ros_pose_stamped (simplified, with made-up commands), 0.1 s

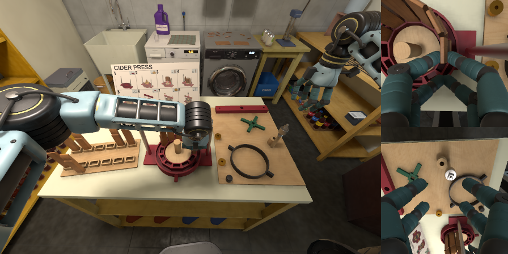R 499 -449 1104, -1 1 -100, -99 15 1, 45, tips 19 -30 131, 19 30 131, -19 30 131, -19 -30 131. L 457 -61 976, 36 -3 -93, -13 -99 -2, 2, tips 19 8 130, 19 -10 131, -19 -6 130, -19 4 130. Base. Head -6 48. Camera 133 -11 1427, 67 -7 -74, -11 -99 0
right_pose: {position: {x: 0.4991, y: -0.4493, z: 1.1038}, orientation: {x: -0.650, y: 0.760, z: 0.005, w: 0.001}}
right_gripper: {position: 0.0447}
right_thumb: {thumb_x: 0.0186, thumb_y: -0.0304, thumb_z: 0.1306}
right_index: {index_x: 0.0186, index_y: 0.0304, index_z: 0.1310}
right_middle: {middle_x: -0.0186, middle_y: 0.0295, middle_z: 0.1308}
right_ring: {ring_x: -0.0186, ring_y: -0.0302, ring_z: 0.1311}
left_pose: {position: {x: 0.4569, y: -0.0606, z: 0.9764}, orientation: {x: 0.980, y: -0.065, z: 0.186, w: 0.003}}
left_gripper: {position: 0.0021}
left_thumb: {thumb_x: 0.0186, thumb_y: 0.0085, thumb_z: 0.1305}
left_index: {index_x: 0.0186, index_y: -0.0098, index_z: 0.1308}
left_middle: {middle_x: -0.0186, middle_y: -0.0058, middle_z: 0.1303}
left_ring: {ring_x: -0.0186, ring_y: 0.0044, ring_z: 0.1304}
base: {forward: 0.0000, left: 0.0000, turn_left: 0.000}
head: {pan: -0.109, tilt: 0.830}

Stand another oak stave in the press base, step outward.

right_pose: {position: {x: 0.4992, y: -0.4492, z: 1.1038}, orientation: {x: -0.650, y: 0.760, z: 0.005, w: 0.001}}
right_gripper: {position: 0.0446}
right_thumb: {thumb_x: 0.0186, thumb_y: -0.0312, thumb_z: 0.1305}
right_middle: {middle_x: -0.0186, middle_y: 0.0299, middle_z: 0.1308}
right_ring: {ring_x: -0.0186, ring_y: -0.0297, ring_z: 0.1312}
left_pose: {position: {x: 0.4562, y: -0.0605, z: 0.9658}, orientation: {x: 0.980, y: -0.065, z: 0.186, w: 0.003}}
left_gripper: {position: 0.0000}
left_thumb: {thumb_x: 0.0186, thumb_y: -0.0074, thumb_z: 0.1222}
left_index: {index_x: 0.0186, index_y: 0.0141, index_z: 0.1180}
left_middle: {middle_x: -0.0186, middle_y: 0.0151, middle_z: 0.1175}
left_ring: {ring_x: -0.0186, ring_y: -0.0169, ring_z: 0.1168}
